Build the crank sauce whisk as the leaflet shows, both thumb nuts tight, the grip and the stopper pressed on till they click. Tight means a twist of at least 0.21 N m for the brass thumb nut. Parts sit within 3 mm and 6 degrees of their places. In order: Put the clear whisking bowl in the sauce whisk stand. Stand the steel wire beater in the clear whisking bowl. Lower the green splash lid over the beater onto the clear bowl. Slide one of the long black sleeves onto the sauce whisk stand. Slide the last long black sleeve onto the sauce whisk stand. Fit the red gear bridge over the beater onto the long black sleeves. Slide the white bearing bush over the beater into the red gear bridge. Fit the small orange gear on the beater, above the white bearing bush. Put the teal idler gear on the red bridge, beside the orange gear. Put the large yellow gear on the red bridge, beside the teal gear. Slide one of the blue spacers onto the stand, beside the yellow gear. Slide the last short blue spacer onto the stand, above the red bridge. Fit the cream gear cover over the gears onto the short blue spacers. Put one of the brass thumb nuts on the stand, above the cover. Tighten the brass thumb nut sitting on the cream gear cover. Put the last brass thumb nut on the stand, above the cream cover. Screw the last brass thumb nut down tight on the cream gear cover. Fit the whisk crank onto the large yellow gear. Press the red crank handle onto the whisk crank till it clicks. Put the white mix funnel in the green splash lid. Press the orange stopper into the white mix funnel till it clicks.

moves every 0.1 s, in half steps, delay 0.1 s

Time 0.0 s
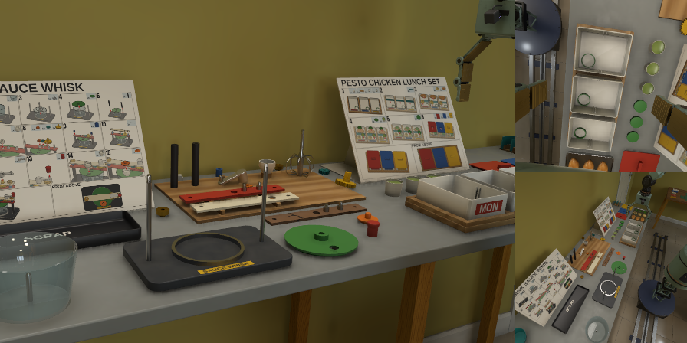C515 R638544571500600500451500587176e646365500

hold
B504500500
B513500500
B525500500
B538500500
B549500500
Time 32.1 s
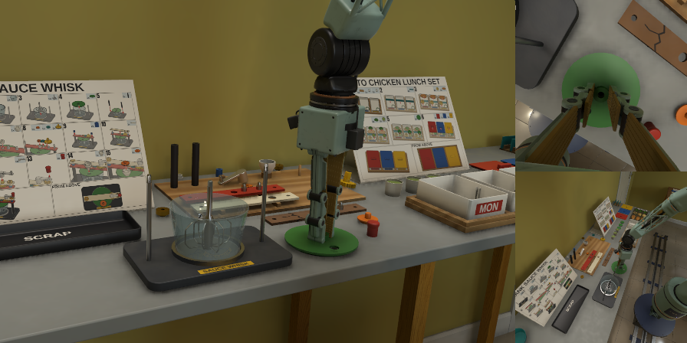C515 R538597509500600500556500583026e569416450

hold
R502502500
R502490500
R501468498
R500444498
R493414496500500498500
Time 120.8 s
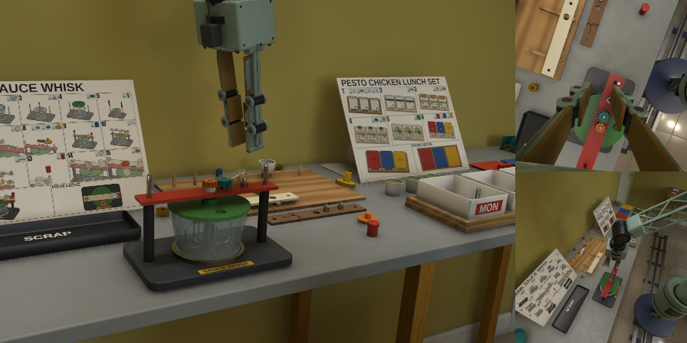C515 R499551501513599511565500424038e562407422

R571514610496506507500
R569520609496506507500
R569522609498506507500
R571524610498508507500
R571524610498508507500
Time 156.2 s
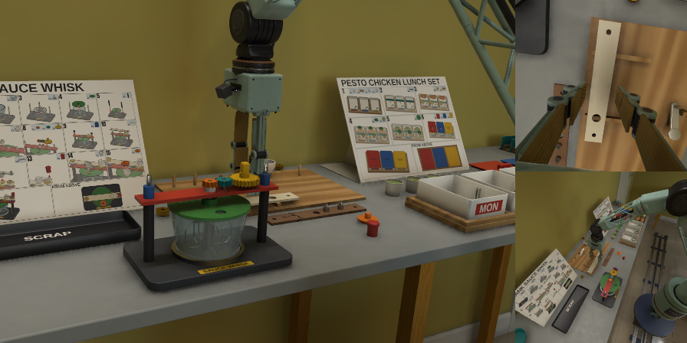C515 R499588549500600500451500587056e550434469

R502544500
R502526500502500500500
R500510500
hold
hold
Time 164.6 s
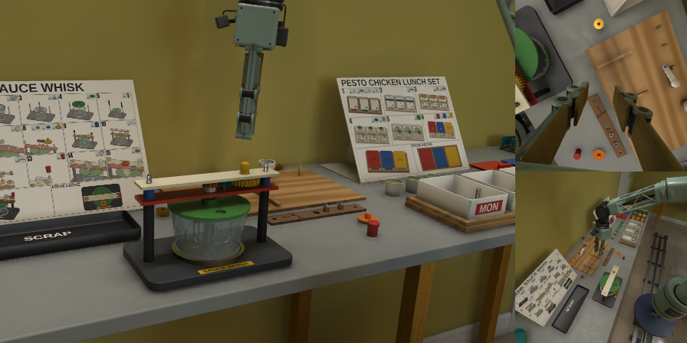C515 R498555543493600498510502599047e560420454

R529522625507538504500
R530522627507536504500
R530522627507536504500
R532522626507538504500
R530524627507538504500
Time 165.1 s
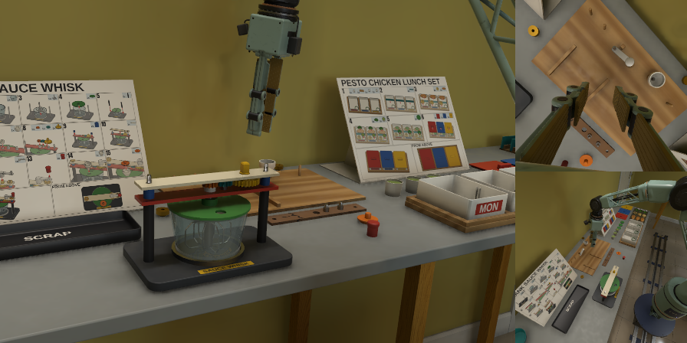C515 R506560575490599503542502591047e561433474

R530522627509536504500
R528522627509536504500
R529522625509538504500
R530524627509538504500
R530524627509536502500
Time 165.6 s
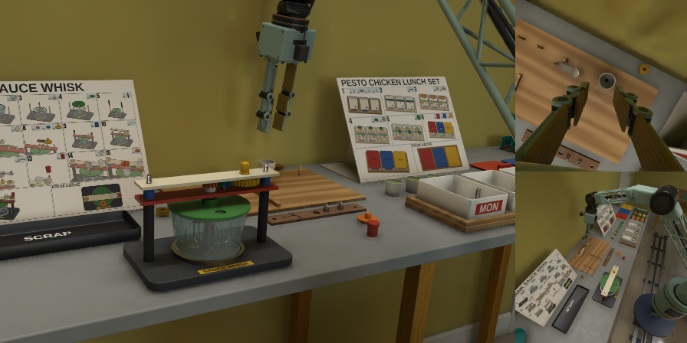C515 R514565608489599508569502572047e563450494

R527528623509536502500
R523544599509528502500
R516560570509520502500
R505574538
R501582514508504500500
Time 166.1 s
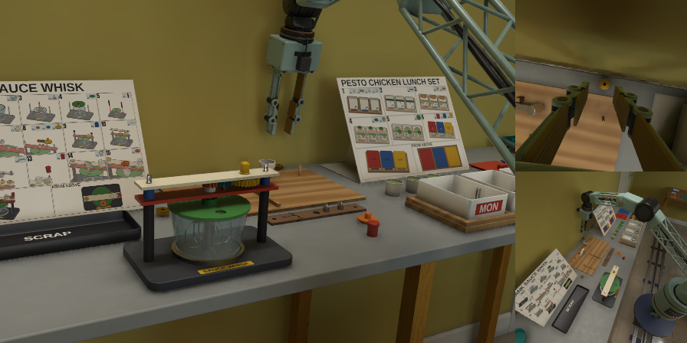C515 R520574634491599513586501551047e564472512

R500570502506502500500
R498552499
R498528499
hold
R500500500
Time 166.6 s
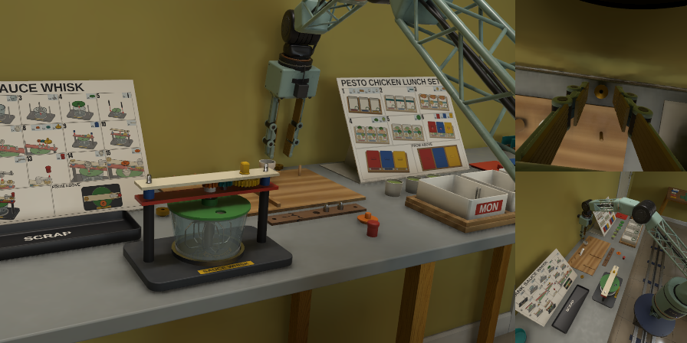C515 R520590636490598516587500549047e563476514

hold
R500506502500500500497
R502528500
R502548500
R502548500
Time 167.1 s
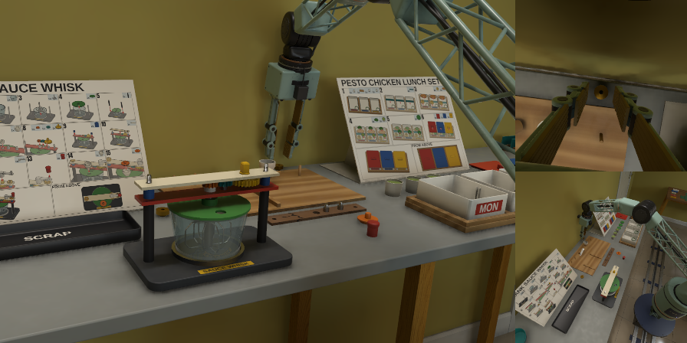C515 R520592636491598516587500549045e563476514

R502528500
R500510500
R500504500
hold
hold
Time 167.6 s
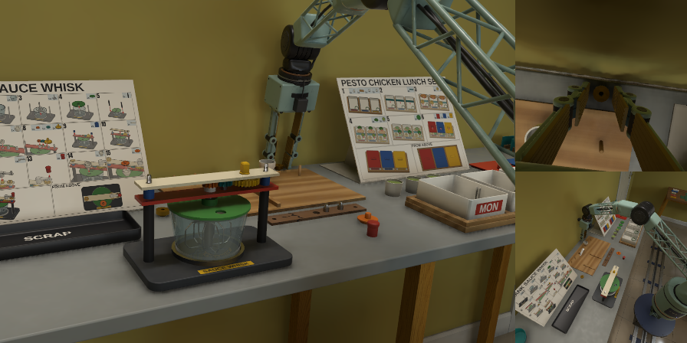C515 R520599636490598516587500549044e563479515

R500500500500500500460
R500500500500500500460
R500500500500500500460
hold
R500500500500500500467
hold
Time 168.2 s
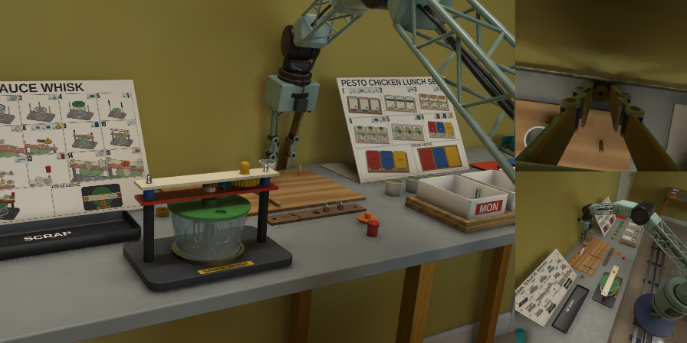C515 R521599636491598516587500549029e563478515

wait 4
R500476500
R500452500
R500424500
R500418502
R500412500
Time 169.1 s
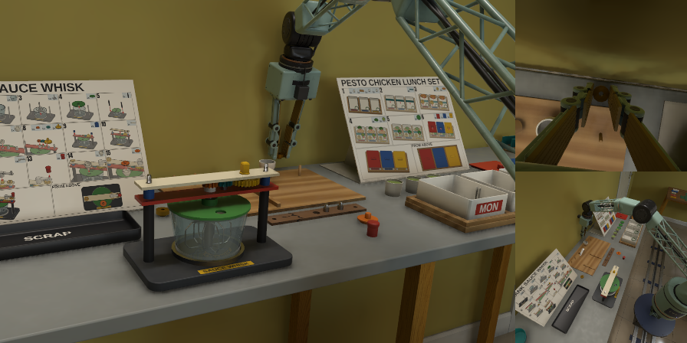C515 R520588636490598517587500549029e563475513

R499414496
R498422476
R496432450
R491452414
R488468387
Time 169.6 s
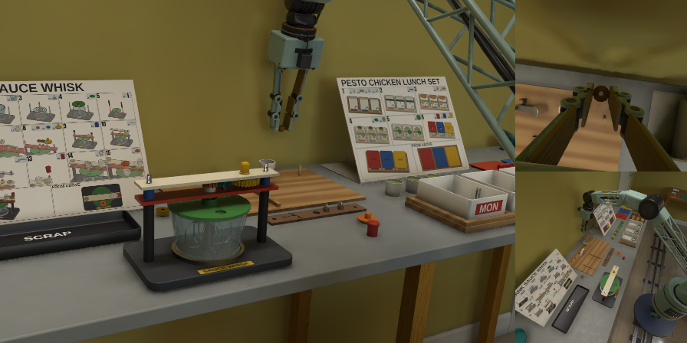C515 R520568629490598517587500549029e564464507

R487478373
R489478373
R489480373
R487480375
R487480375
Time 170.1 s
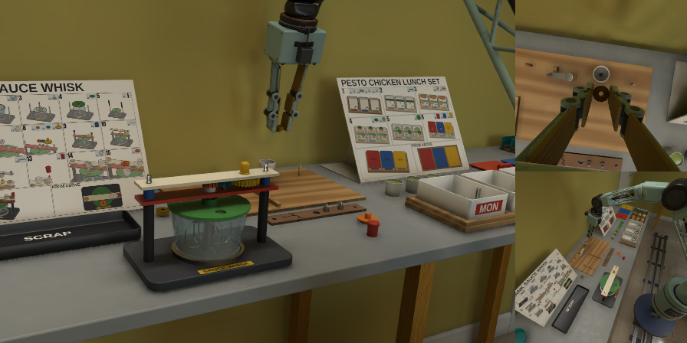C515 R517563597490598519587499549029e566437482

R487480375
R487480375
R487482375
R487482375
R487478375
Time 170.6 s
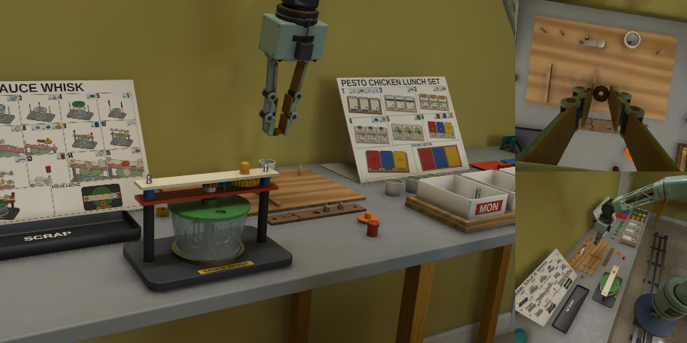C515 R514558565490598519587499549029e568420458

R487480375
R485480376
R485482376
R488480377
R488480377
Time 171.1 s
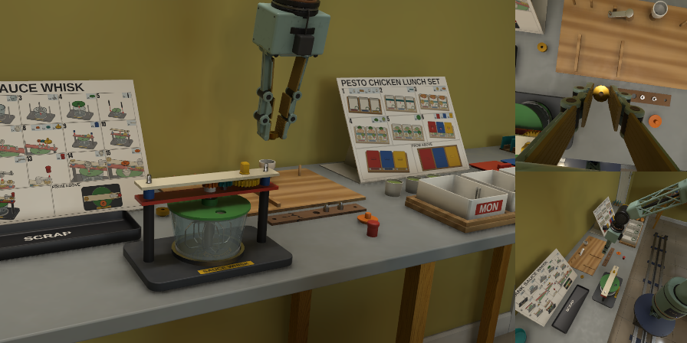C515 R511553532490598519587499549029e572408434

R485480376
R486482380
R488486387
R489498414
R493510446
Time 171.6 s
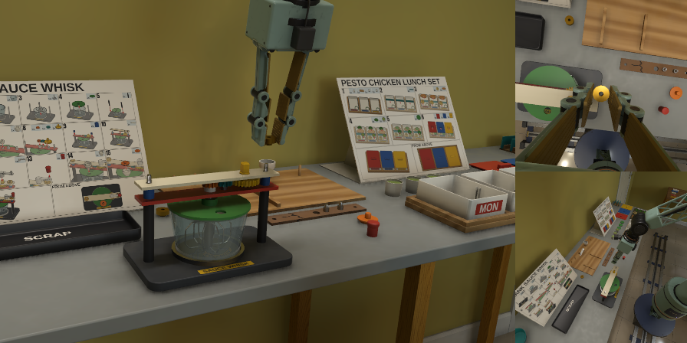C515 R509549501490598519587499549029e579401412

R495514479
hold
hold
hold
hold
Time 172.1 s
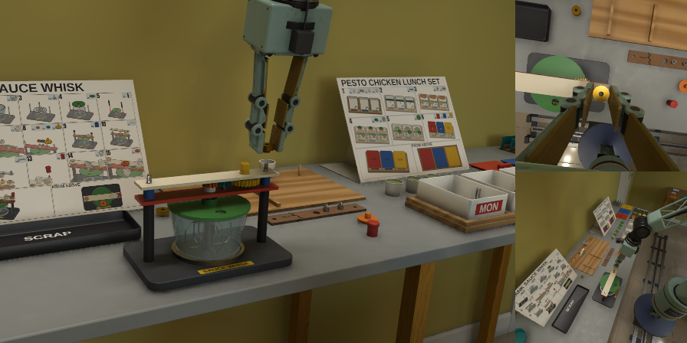C515 R508551496490598516587500549029e580400410

hold
R501516496
R502532493
R503536495
R501522498
R500514500
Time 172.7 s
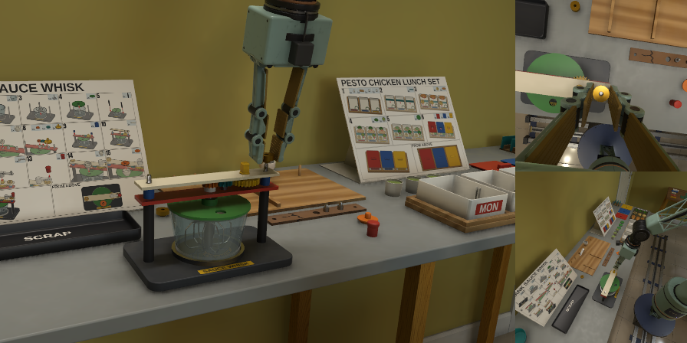C515 R508556496491598516587500549029e578401412

R500514500500500498500
R500510500
hold
hold
R500504500500500500510
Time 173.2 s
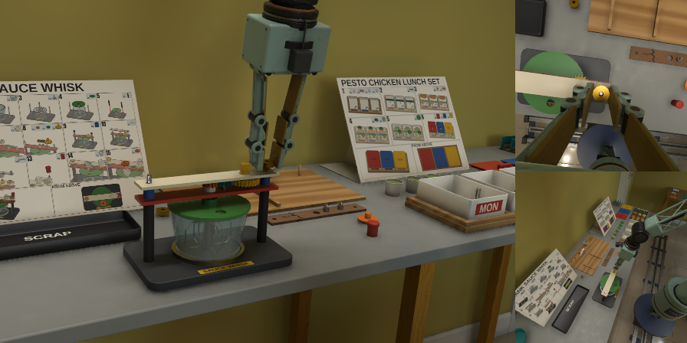C515 R508559495491598516587500549029e577401413

R500504500500500500508
hold
hold
hold
hold
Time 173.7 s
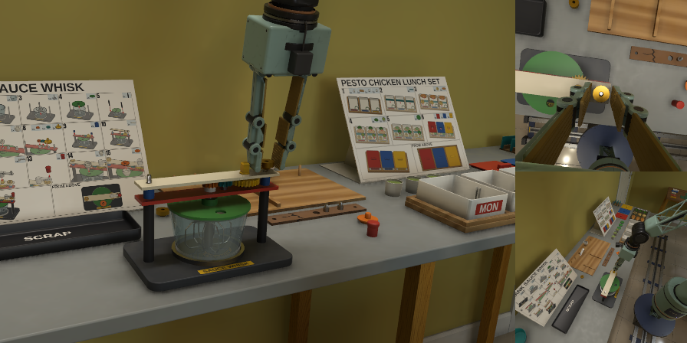C515 R508559495491598516587500549037e576402413

R500478500
R500458500500498500500
R500446500500490500500
R499452502498480500500
R498468500498466499500
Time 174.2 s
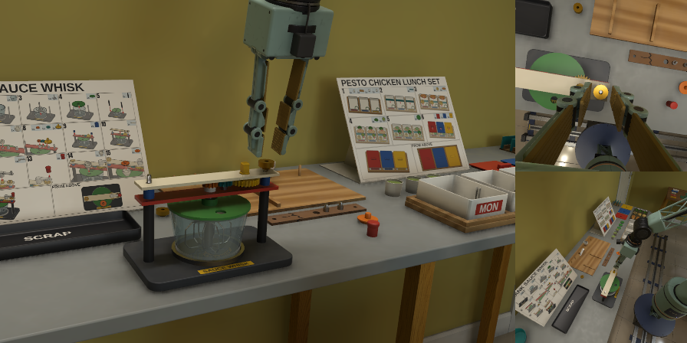C515 R508551496490598516585500553037e580400410

R500486500497454497500
R499500502497446497500
R500502500497444497500
R500502500497444497500
R500502500497444497500
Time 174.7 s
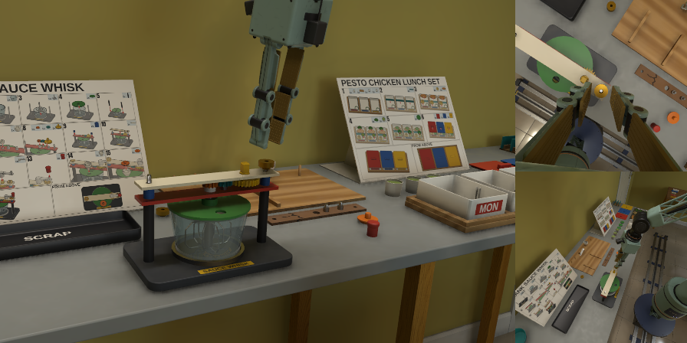C515 R508548496487599509554499584037e581400410

R500502502497444497500
R500502500497444497500
R500502500500444498500
R500502500500444498500
R500500500499444496500
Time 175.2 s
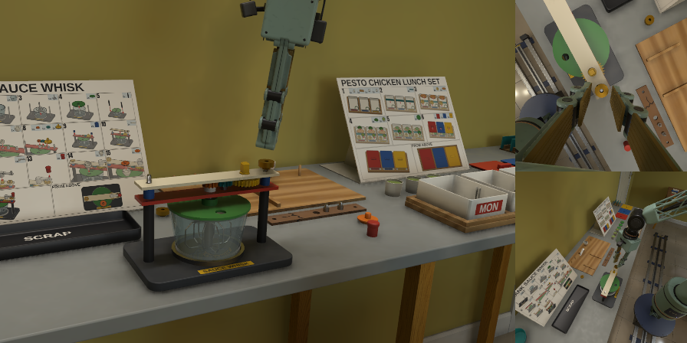C515 R508549496487599501505500600037e579401415

R498502500501444496500
R498502500501444496500
R500500500501444496500
R500502502501444496500
R500502500501444496500
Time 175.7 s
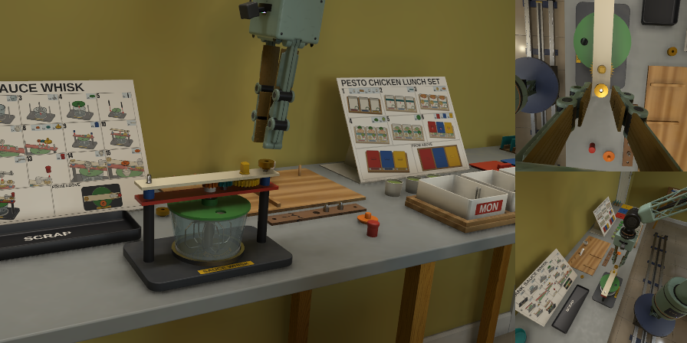C515 R508549496492600496455500589037e576403418

R500502500501446498500
R500502500501446498500
R500502500503444497500
R499502502503444497500
R500500500503444497500
